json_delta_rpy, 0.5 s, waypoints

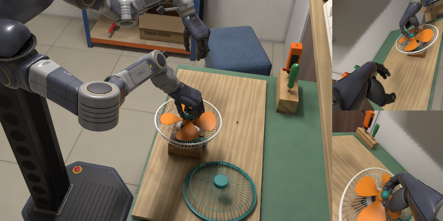R 512 -17 170, 0 0 -100, 99 16 0, 18, tips 13 29 124, 24 62 125, 6 63 126, -10 42 57, -22 42 52. L 481 259 217, 0 0 -100, -81 58 0, 48, tips 15 -15 124, 23 -78 126, 6 -78 126, -10 -40 66, -21 -40 59. Base. Camera 642 -917 1052, -16 70 -69, 98 22 0

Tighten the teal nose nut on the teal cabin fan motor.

{"right": {"position": {"x": 2.0, "y": 0.3, "z": 0.8}, "rotation": {"roll": 0.0, "pitch": -0.1, "yaw": -58.6}, "grip": 0.04, "thumb": {"thumb_x": 5.3, "thumb_y": 8.8, "thumb_z": -2.1}, "index": {"index_x": -1.2, "index_y": -4.0, "index_z": -0.4}, "middle": {"middle_x": 0.1, "middle_y": -5.2, "middle_z": -1.8}, "ring": {"ring_x": -0.2, "ring_y": 0.2, "ring_z": -0.2}, "little": {"little_x": 0.7, "little_y": -0.8, "little_z": 0.8}}, "left": {"position": {"x": -0.4, "y": 0.4, "z": -0.1}, "thumb": {"thumb_x": 0.1, "thumb_y": 0.1, "thumb_z": 0.0}, "index": {"index_x": 0.0, "index_y": -0.7, "index_z": 0.0}, "middle": {"middle_x": 0.0, "middle_y": -0.3, "middle_z": -0.1}, "ring": {"ring_x": -0.1, "ring_y": -0.1, "ring_z": -0.2}, "little": {"little_x": 0.3, "little_y": 0.1, "little_z": 0.0}}, "base": {"forward": 0.1, "left": 0.0, "turn_left": 0.0}}
